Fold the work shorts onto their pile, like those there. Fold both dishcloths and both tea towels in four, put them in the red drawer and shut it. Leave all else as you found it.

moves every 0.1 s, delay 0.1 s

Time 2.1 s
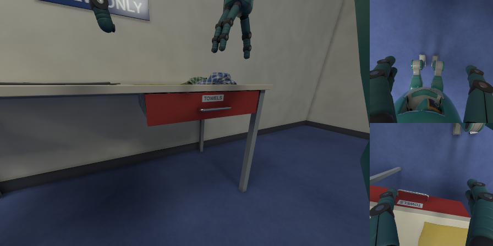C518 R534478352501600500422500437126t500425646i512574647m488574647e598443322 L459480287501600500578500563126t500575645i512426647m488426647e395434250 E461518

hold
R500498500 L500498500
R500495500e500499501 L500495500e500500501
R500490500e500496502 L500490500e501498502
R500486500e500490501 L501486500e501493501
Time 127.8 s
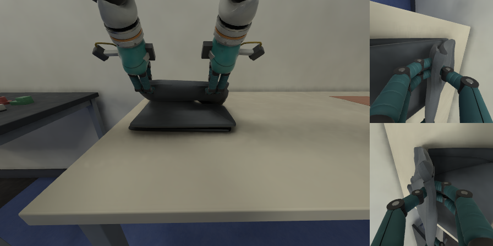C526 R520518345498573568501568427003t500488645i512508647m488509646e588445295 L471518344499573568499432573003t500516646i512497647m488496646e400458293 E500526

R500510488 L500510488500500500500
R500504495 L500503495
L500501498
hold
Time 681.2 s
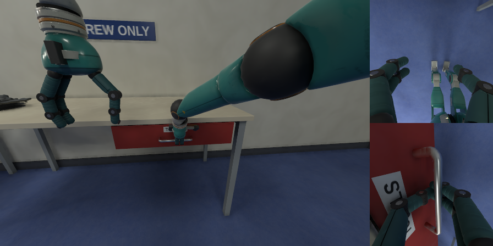C520 R492574391494581558509558419000t500499642i512504646m488505646e531496299 L448521314500600500599500510083t500551645i512450647m488450647e392435272 E494520

Ri500485493
R499498503t500510494i500485493
R500498504i500485493m500484492e480506489
R501498503e488503493
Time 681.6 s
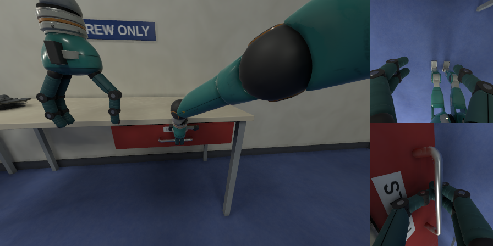C520 R491574392494581558508558419000t500502641i512503646m488504646e526498296 L448520314500600500599500510083t500551645i512450647m488450647e392435273 E494520

Re496500498
R502498502499500500500
hold
Rt500509494
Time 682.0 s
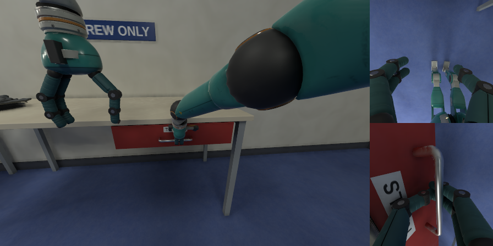C520 R491574392494580559508560420000t500502641i512504646m488504646e524499295 L448520314500600500599500510083t500551645i512450647m488450647e392435273 E494520

hold
R501497501e507494506
R500496500t500501498i500492495m500491495e520488514
R502496496t500487503i500506499m500506499e531482520
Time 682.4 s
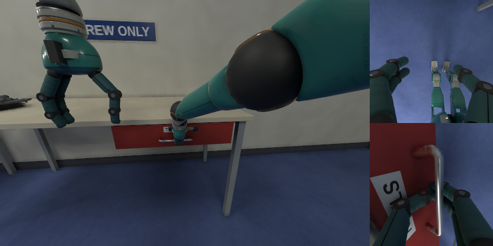C520 R491574392493580560508561421000t500502641i512504646m488504646e524499295 L448520314500600500599500510083t500551645i512450647m488450647e392435273 E494520

R503496494t500478505i500516501m500516501e525483516
R503496493t500476505i500516501m500517501
R503498494t500477504
R503499495t500484501m500505500
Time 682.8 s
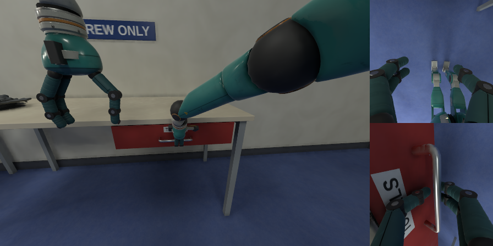C520 R491574390493580559508560420016t500484644i512517646m488518647e536493302 L448521314500600500599500510083t500551645i512450647m488450647e392435273 E494520

R503500496t500486502
R502499497
R502498496
R502498496
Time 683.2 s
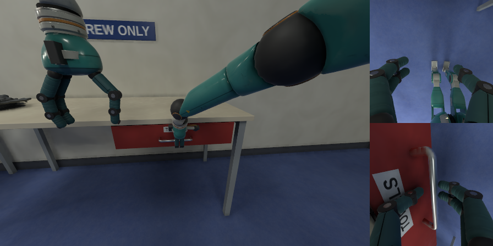C520 R492573388494581558508559419027t500476645i512521646m488521647e537491303 L448521314500600500599500510083t500551645i512450647m488450647e392435272 E494520

R502499496
R501499496t500497501
R501499497t500500501
Rt500504500
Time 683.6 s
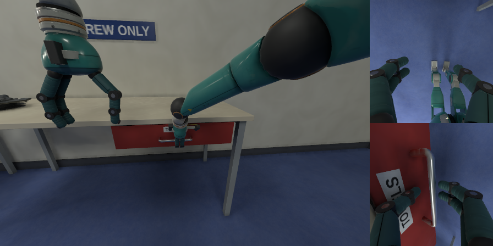C520 R492572387494581558508558419033t500470646i512521646m488521647e540489304 L448521314500600500599500510083t500551645i512450647m488450647e392435272 E494520

Rt500507499
Rt500506499
hold
Rt500502500
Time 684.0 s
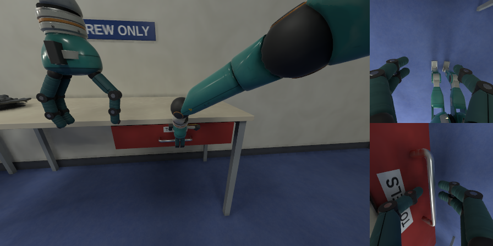C520 R492572386494581558508558419027t500477646i512521646m488521647e540489304 L448521314500600500599500510083t500551645i512450647m488450647e392435272 E494520

R500495496
R501486488
R503479483499500500500
R504478482497500500500
